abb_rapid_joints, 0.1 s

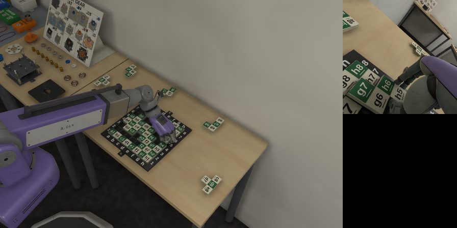R joints 18 72 76 -41 -72 97, 546 -279 834, -1 -4 -100, -20 -98 4, 25, tips 15 27 122, 23 67 123, 7 67 123, -8 28 65, -17 31 56. Torso joints 702. Base. Camera -172 -684 1907, 59 32 -74, 50 -87 2
MoveAbsJ [17.6,72.1,75.7,-41.4,-72.3,97.1], vmax, fine, tool0;
g_MoveTo 25.0;
Set_thumb [14.6,26.8,121.9];
Set_index [23.4,66.8,123.0];
Set_middle [6.9,66.9,123.3];
Set_ring [-7.9,27.7,64.5];
Set_little [-17.1,31.1,56.2];
Set_torso [701.8];
Set_base [0.0,0.0,0.0];

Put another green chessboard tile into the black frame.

MoveAbsJ [17.6,71.2,78.5,-41.6,-71.7,97.7], vmax, fine, tool0;
g_MoveTo 10.5;
Set_thumb [15.9,39.6,118.0];
Set_index [22.6,61.2,122.0];
Set_middle [6.5,60.0,121.2];
Set_ring [-8.0,27.7,63.7];
Set_little [-16.7,31.2,56.6];
